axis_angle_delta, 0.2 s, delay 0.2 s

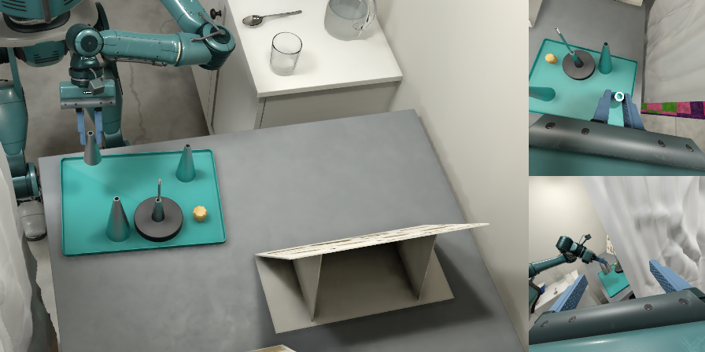R 358 -324 290, 57 82 -7, 80 -57 -17, 110. L 460 20 186, 56 -12 -82, -19 -98 1, 21. Base. Camera 1453 -144 1530, -49 30 -82, 35 93 13

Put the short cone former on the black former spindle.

left position: 5.5 4.7 6.6; rotation: 0.02 -0.03 1.00 9.4; gripper: 1.1
base: 0.0 0.0 0.0
